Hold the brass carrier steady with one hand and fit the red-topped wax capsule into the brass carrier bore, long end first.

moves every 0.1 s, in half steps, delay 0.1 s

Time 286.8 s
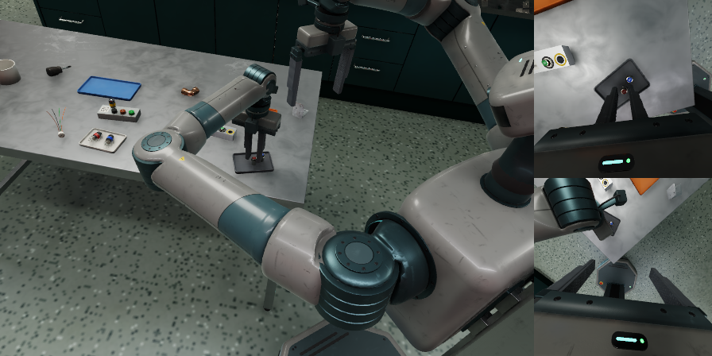C545 R540622441500600500587500549128e617576467 L505688452500600500593500464024e459626381

hold
hold
L500498498500500500494
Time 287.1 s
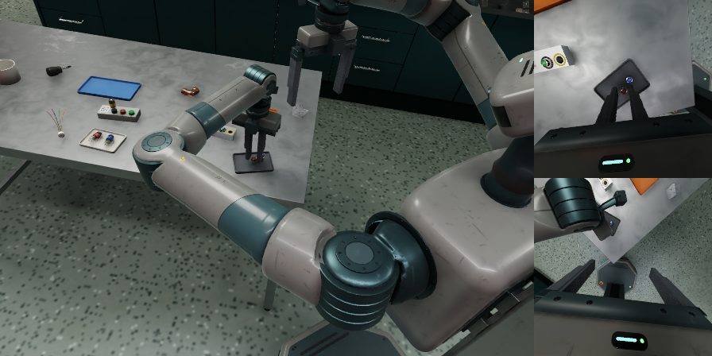C545 R540622441500600500587500548128e617576467 L505688452500600500593500464024e459626381

hold
hold
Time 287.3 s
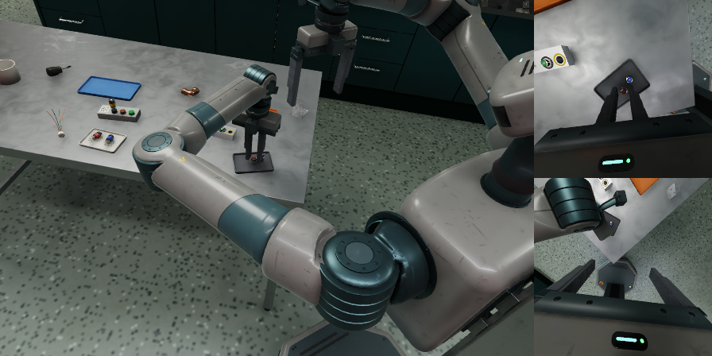C545 R540622441500600500587500548128e617576467 L505688452500600500593500464018e459626381

hold
L502498498500500500495
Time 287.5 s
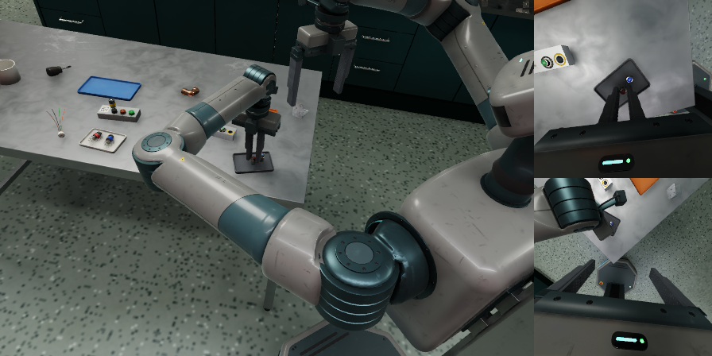C545 R540622441500600500587500548128e617576467 L505688452500600500593500464018e459626381

hold
L502498498500500500491
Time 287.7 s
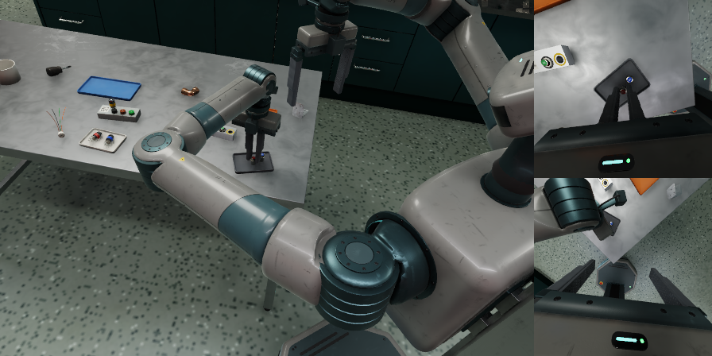C545 R540622441500600500587500548128e617576467 L505688452500600500593500464017e459626381

L502498498500500500491
L502496498500500500492
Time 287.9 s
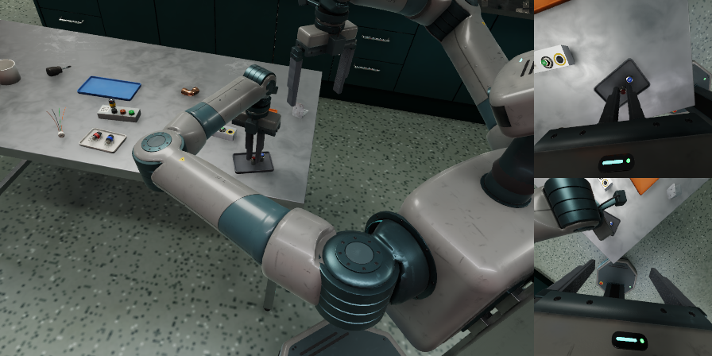C545 R540622441500600500587500548128e617576467 L505688452500600500593500464017e459626381

L502488498
R500500498 L502472500
R492504498502496504500e496498498 L500446500
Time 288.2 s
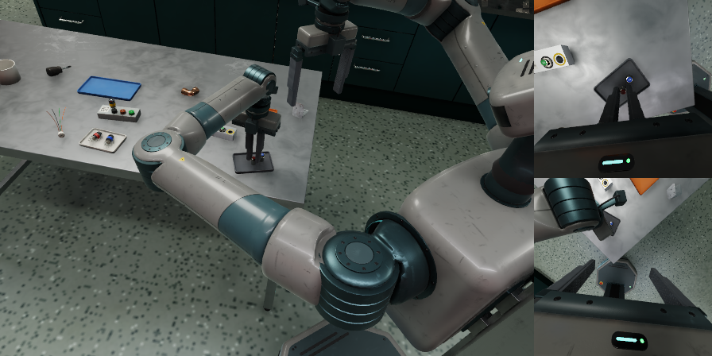C545 R540622441500600500587500548128e617576467 L505688452500600500593500464017e459625381

R478512499504492506500e494496496 L494424498
R454526500509486514500e488492492 L468416493500498500500
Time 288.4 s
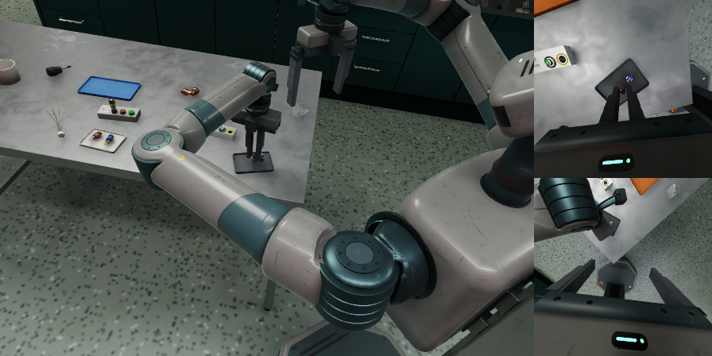C545 R539623441499600500587500549128e617576467 L505684452500600500593500464017e458622381

R430540499515480519494e474504493 L437426486500494500500
R408552500519474525500 L403450482500492500500
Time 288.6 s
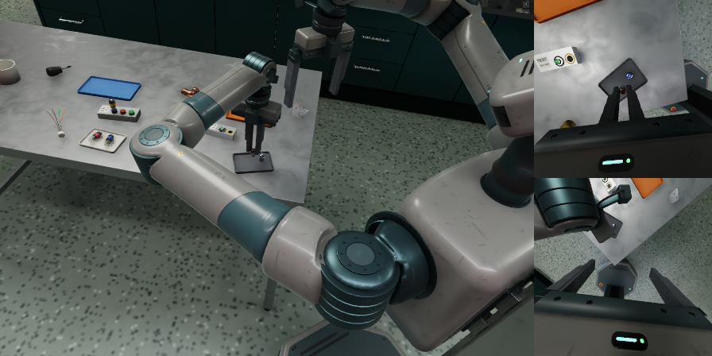C545 R535625441496600503585502553128e616575466 L502677452500600500594500465017e457619379

R394560498521470527491 L383474478500490500500
R388564500521468529500 L371490477500490500500
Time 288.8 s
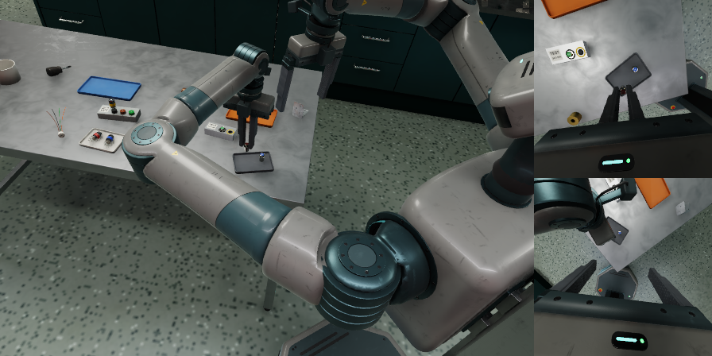C545 R527629441489599507581505559112e612578466 L494673451500600500594500467017e453617375

R388564500521466531491 L367496477500488500500e462492445
R388564498521466531500 L367498477500488502500
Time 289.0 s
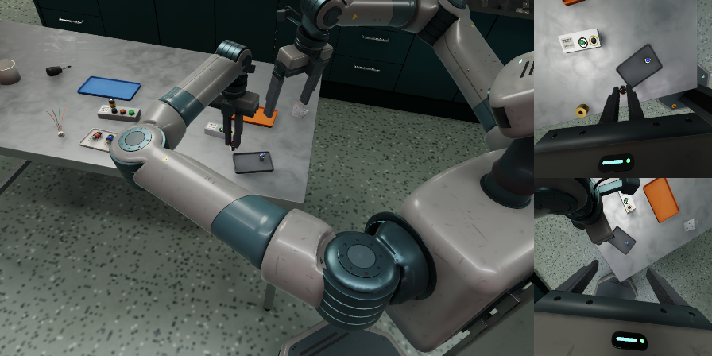C545 R516636442478597513573507568104e608582466 L481672448501600500596499470017e450617370

R388562496521466531490 L367498477500488502500
R388560496521466531500 L369498477500490502500
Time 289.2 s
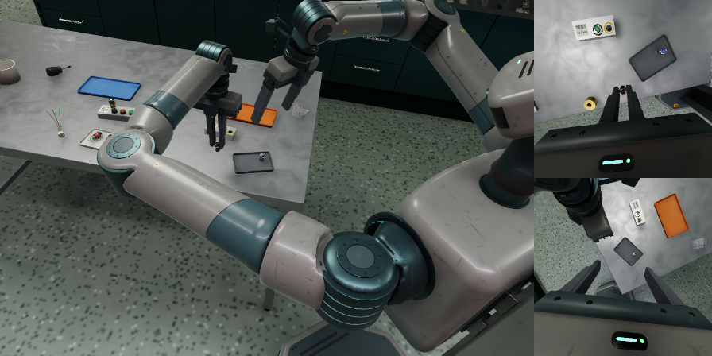C545 R506641441469594516565509575094e604586466 L470672447501600500597499474017e447616365

R386562498521466533491 L371500477500490502500
R386560498521466533500 L383506478500490502500
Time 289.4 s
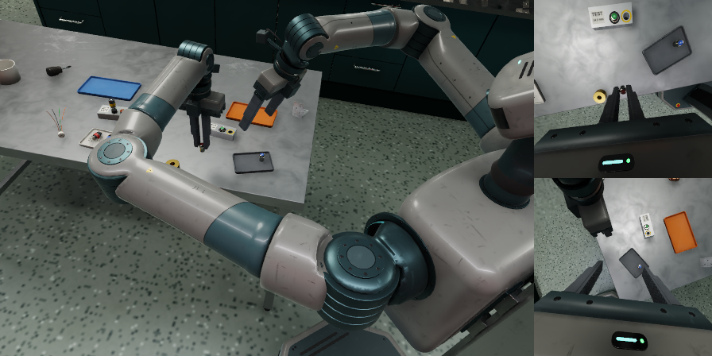C545 R499645441462591517559509580084e601591466 L462672445501600500597499476017e445616362

R388560496523466533491 L401514482500490502500
R390560496523466533500 L434522489
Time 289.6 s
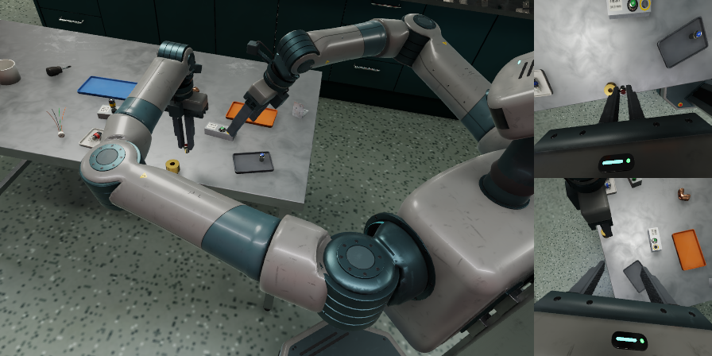C545 R490651441453586518550509586075e598597465 L452673444501600500598499479017e443617359

R390560496521468531490 L464524493
R390564496521468531500 L488518496
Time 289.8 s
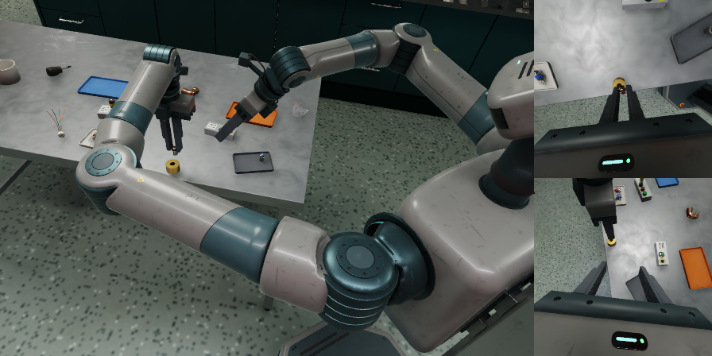C545 R481656441444581519541507591065e595603464 L446675443501600500598499481017e443618358

R394568496519470529495
R404576496517474527500
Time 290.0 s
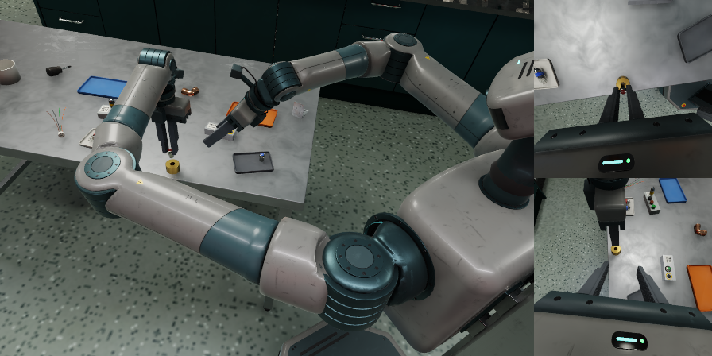C545 R471661441436575518532505595061e591609463 L445677443500600500598500481017e443618358

R416580499515478521500
R432584501511484516500
